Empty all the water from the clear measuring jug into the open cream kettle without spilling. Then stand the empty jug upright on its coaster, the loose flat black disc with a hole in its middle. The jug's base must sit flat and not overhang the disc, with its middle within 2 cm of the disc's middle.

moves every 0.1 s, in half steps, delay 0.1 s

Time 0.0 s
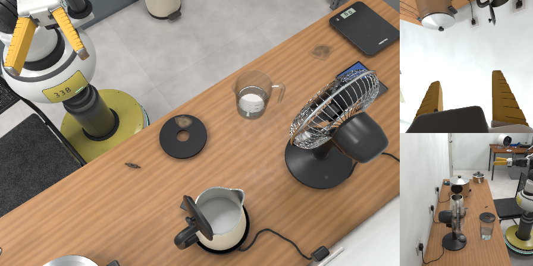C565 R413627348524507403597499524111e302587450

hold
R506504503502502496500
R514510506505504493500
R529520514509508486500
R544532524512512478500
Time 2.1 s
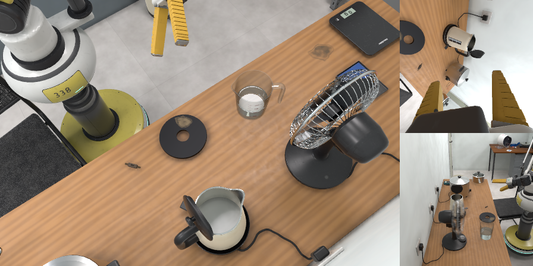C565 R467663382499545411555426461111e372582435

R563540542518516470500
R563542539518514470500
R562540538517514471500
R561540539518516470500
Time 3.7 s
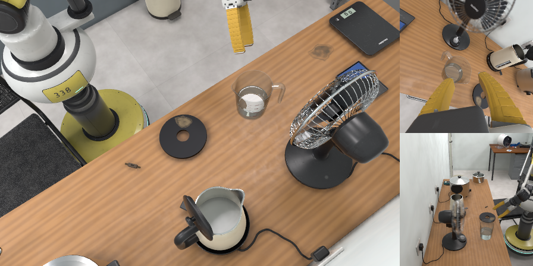C565 R515696408519576438461448424058e404601440

R538536506517516468500
R535534500517514468500
R534536499517514468500
R531534496518516470500
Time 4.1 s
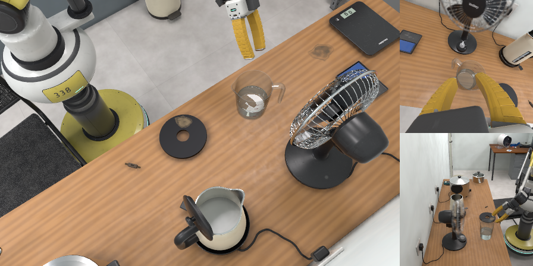C565 R523704409529578445442468425044e407604439

R526532493515514472500
R520528490514512476500
R515522489512510481500
R509514492508506488500
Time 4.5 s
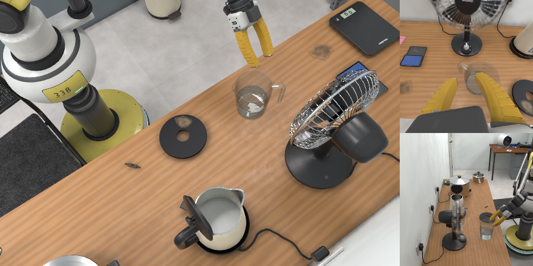C565 R529710407539577449430490430044e410607437

R504508496503504492500
hold
hold
R501502499
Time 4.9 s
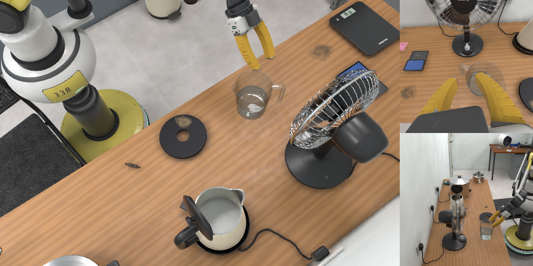C565 R529711406541576450428493431044e411607436

R506516495
R510532491501502501500
R513550488501504501500
R512560489501506501500
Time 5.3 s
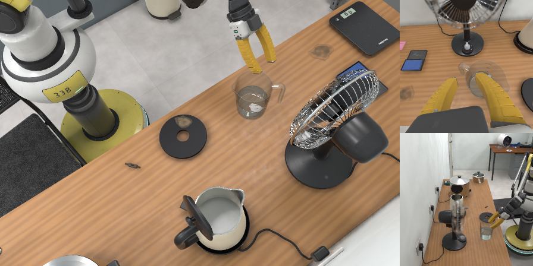C565 R531716405540577450427493431044e412610436

R509558495500504500500
R504548499
R500536500
R500522500
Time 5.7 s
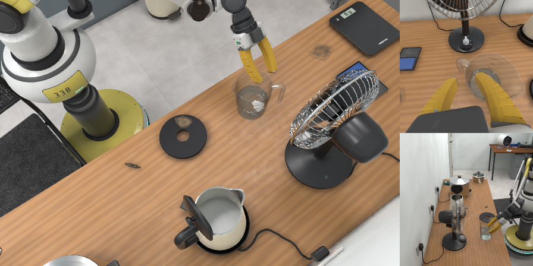C565 R532728404539576449426493433044e419619436

R500510500
hold
R500500500
R500500500500500500460
R500500500500500500460
R500500500500500500460
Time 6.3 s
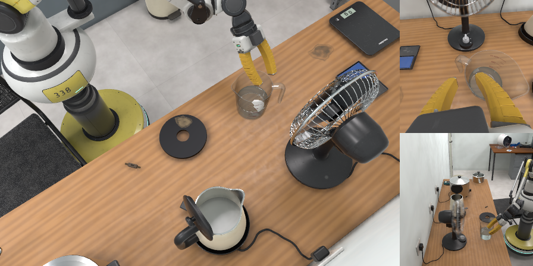C565 R532729404539577449426493433044e420619435

hold
R500500500500500500470
hold
hold
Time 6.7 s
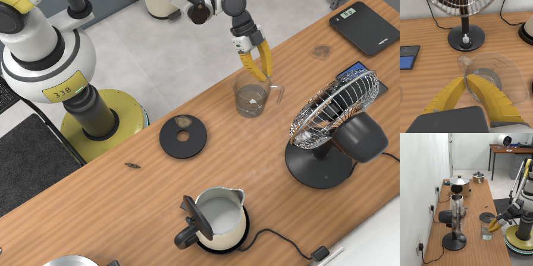C565 R532729404539577449426493433002e420619435

hold
hold
hold
R499500501500496500500
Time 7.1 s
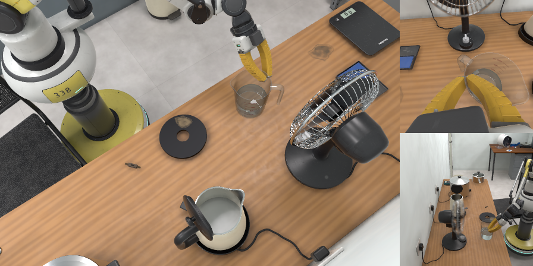C565 R532729404539577449426493433001e420619435

R496500504500490500500
R493500507500480500500
R488500508500472500500
R484500509500466500500
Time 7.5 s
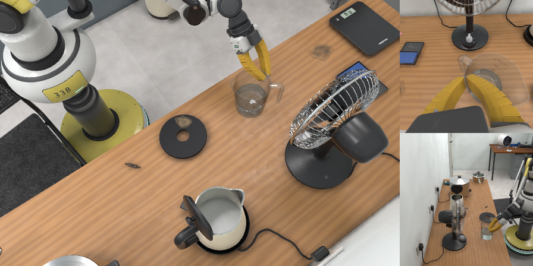C565 R531729405545576454435493424001e417616434

R484500509500464500500
R484500509501464501500
R484500506501462501500
R483500505501464501500
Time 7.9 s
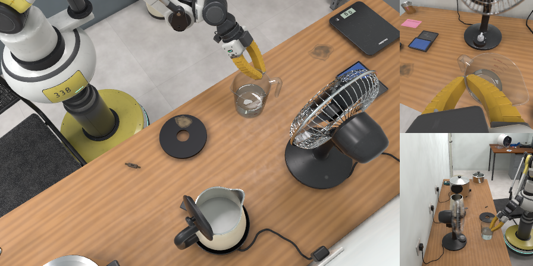C565 R528729407555576466455493411001e414612432

R483502505501464501500
R483500505501464501500
R481500503501462501500
R482500501500464500500
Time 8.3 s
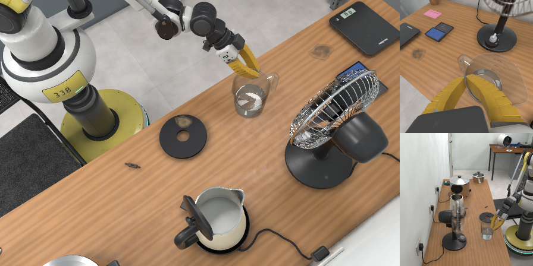C565 R524729408562577481480493402001e411608428

R483500499500464500500
R483500499500464500500
R485500498501468501500
R487500498501474501500
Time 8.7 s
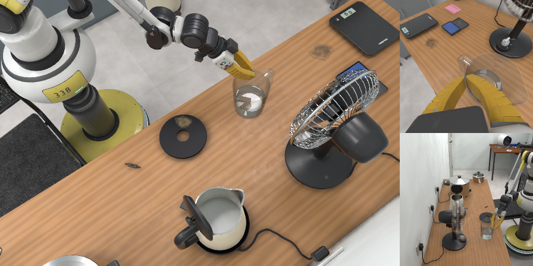C565 R520729408565576499508493401001e408606422

R493500498501484501500
R496500498500492500500
hold
hold
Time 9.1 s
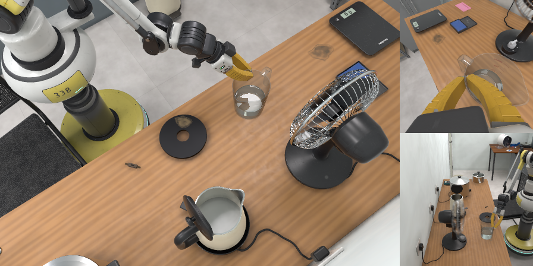C565 R519729408564577505515493401001e408606420

hold
R500500500500500500538
hold
hold
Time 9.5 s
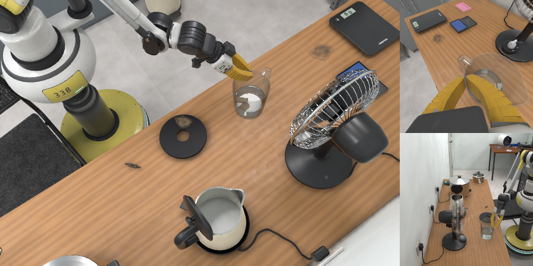C565 R519729408564576504515493401001e408606420

hold
hold
hold
R500486500
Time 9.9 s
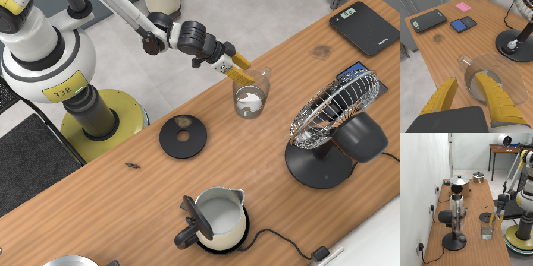C565 R519729408564576504515493401044e408606420

R500460500
R500440500500502500500
R500434500499510501500
R501450501496520501500
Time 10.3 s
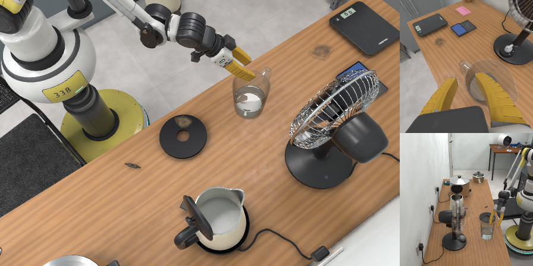C565 R519718408564577503512493401044e402600422

R504472504491528502500
R507488507491534502487
R508494509491536502500
R509498513491536502500
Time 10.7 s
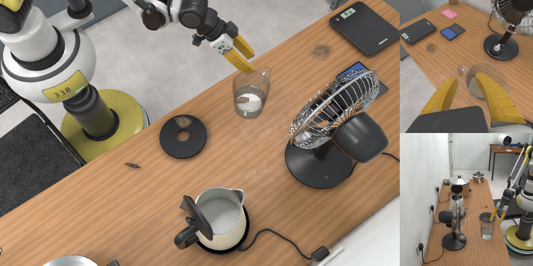C565 R520715409561578487494489401044e400598426

R512500516490536504500
R515504519490536504500
R515506522490536504500
R516508523490536504500
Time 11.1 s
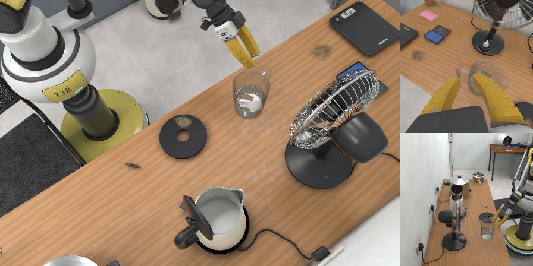C565 R522715412553578467469482407032e403600433

R516512526490536504500
R517514528491536502500
R519514529491536502500
R520516531491536505500
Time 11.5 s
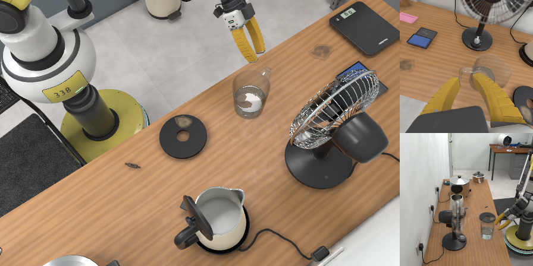C565 R526717418540577450447476419032e410607440

R521518532491536505500
R521518532490534504500
R519518529491530502500
R513516526494524503500
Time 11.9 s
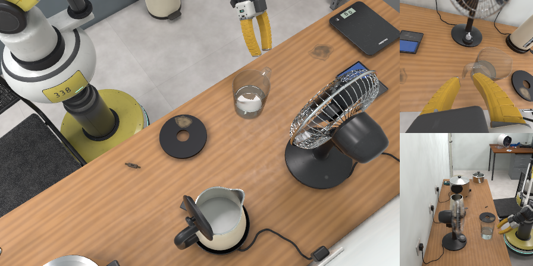C565 R530721424524574437429469437032e420621447

R509512516496518501500
R505506509496510501500
hold
R500500503500500500500
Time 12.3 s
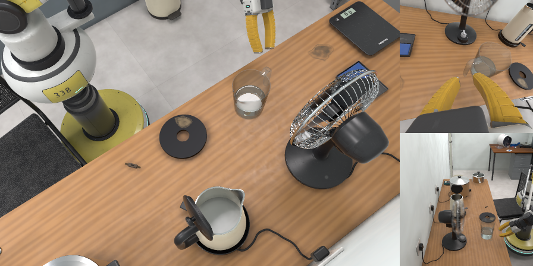C565 R532723427515572433423466446032e425631451

hold
R500500500
R502508493
R504520483
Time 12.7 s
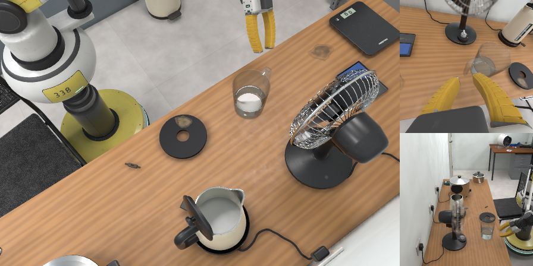C565 R532723428515572433423466446032e425631451

R505536470500498500500
R510548458500496500500
R512554451501494499500
R510552452
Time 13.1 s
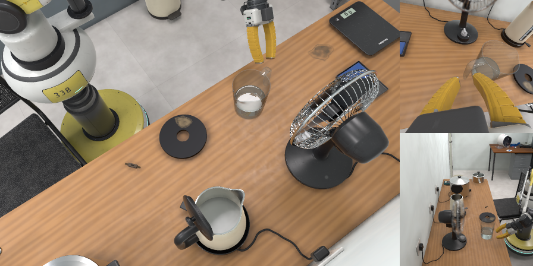C565 R533731421517572433424466445032e427635449

R510544461
R508536468
R507526478
R503516486
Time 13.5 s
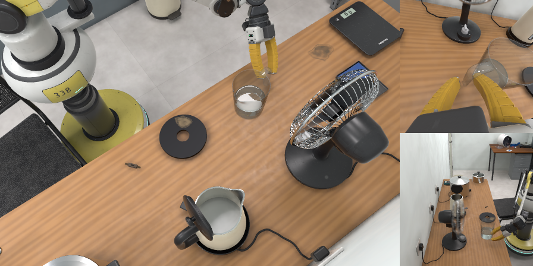C565 R535739413518573434424467444032e429641445

R502508490
hold
hold
R500500503500500500468
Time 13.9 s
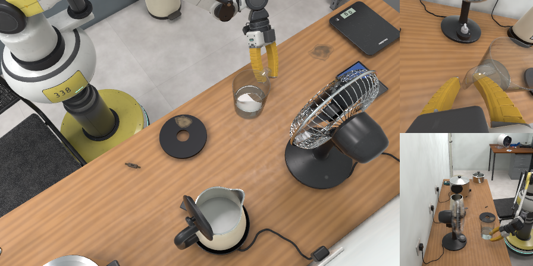C565 R536741411518573434424467443032e430643444

hold
R500500500
hold
hold
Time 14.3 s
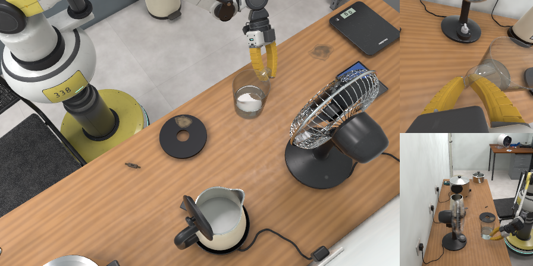C565 R536741411518573434424467443010e430643444

hold
hold
hold
R500492497
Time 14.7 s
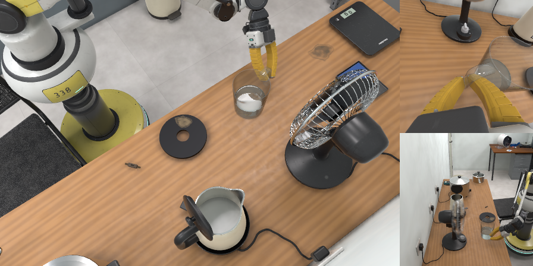C565 R536741411518573435424468443009e430642444

R500480497
R497460494
R495442488497498503500
R491424473494496503500
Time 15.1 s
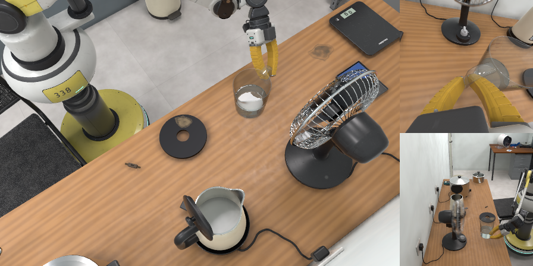C565 R536734410519574435424469443009e428637443

R489416459494494503500
R483412443494492503500
R480414428496492501500
R478418417499490501500
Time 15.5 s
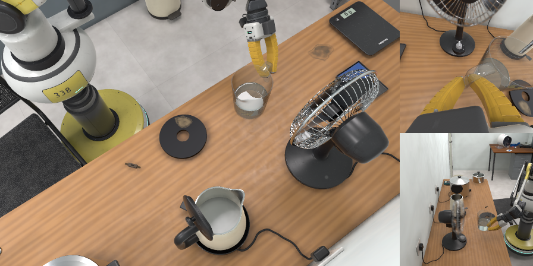C565 R533717398522573435428468439009e421622437

R477424416501492499500
R475428414506492495500
R475430411509492492500
R474432407512492489500
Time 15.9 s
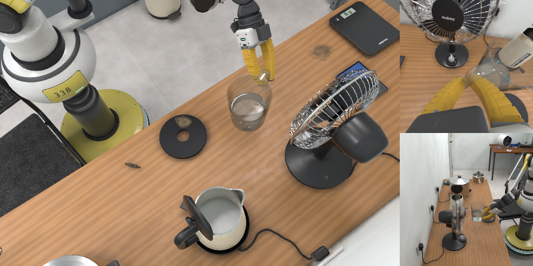C565 R528704383528575441430474434009e414611430

R476436406516492488500
R477440407519492488500
R477440404520492487500
R480444404522494485500
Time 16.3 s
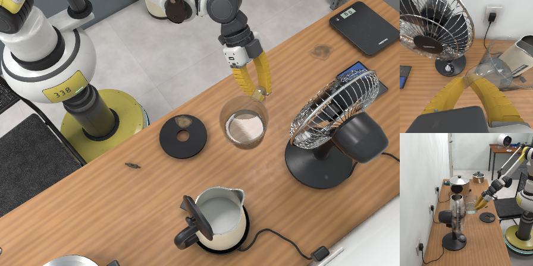C565 R523692363538580454432490427009e402600420

R481444403523496484500
R484454412522496485500
R488462424519498485500
R492472447513498491500
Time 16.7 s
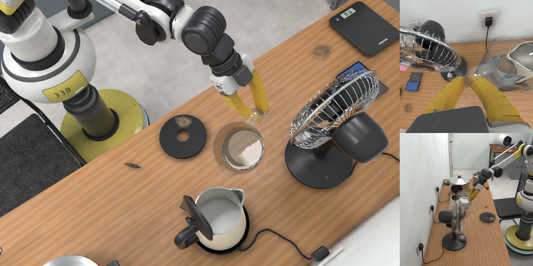C565 R520682344549582471435512425008e394597410

R494482470506500495500
R498490486501500499500
hold
hold
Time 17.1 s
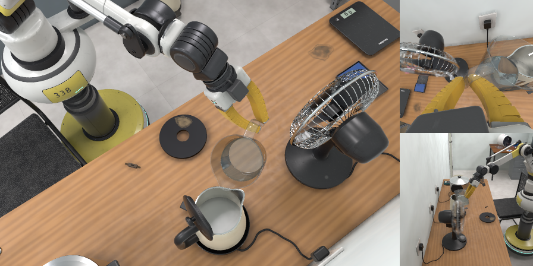C565 R519679338552582477436520426008e392597406

hold
hold
hold
R493492493512500495500
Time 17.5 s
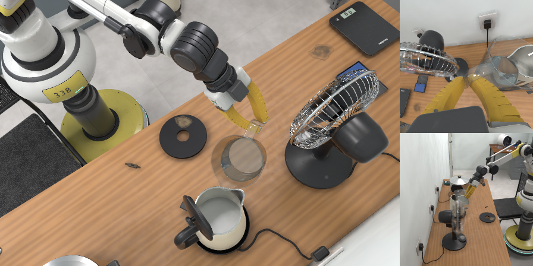C565 R519679338552582477436520426008e392597406

R489488485526498487500
R484482477533496483500
R484480474535496484500
R483478475535498484500
